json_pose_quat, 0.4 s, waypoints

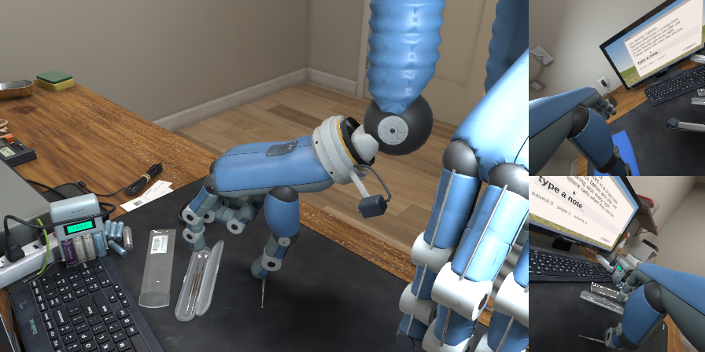R 665 -314 44, 14 -24 -96, 47 -83 28, 48, tips 27 25 198, 27 127 200, 11 70 120, -18 65 106. L 681 42 235, 0 0 -100, -100 0 0, 154, tips 26 17 196, 37 -167 199, 7 -168 200, -22 -169 194. Camera 1041 145 525, -60 -61 -51, -71 70 -1
{"right": {"position": [0.665, -0.314, 0.044], "rotation": [0.138, 0.957, 0.253, 0.039], "gripper": 0.048, "thumb": [0.027, 0.025, 0.198], "index": [0.027, 0.127, 0.200], "middle": [0.011, 0.070, 0.120], "ring": [-0.018, 0.065, 0.106]}, "left": {"position": [0.681, 0.042, 0.235], "rotation": [0.001, 0.707, -0.707, -0.001], "gripper": 0.154, "thumb": [0.026, 0.017, 0.196], "index": [0.037, -0.167, 0.199], "middle": [0.007, -0.168, 0.200], "ring": [-0.022, -0.169, 0.194]}}

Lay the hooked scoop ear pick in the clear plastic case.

{"right": {"position": [0.654, -0.299, 0.061], "rotation": [0.123, 0.956, 0.263, 0.036], "gripper": 0.055, "thumb": [0.026, 0.019, 0.198], "ring": [-0.019, 0.065, 0.106]}, "left": {"position": [0.682, 0.042, 0.235]}}
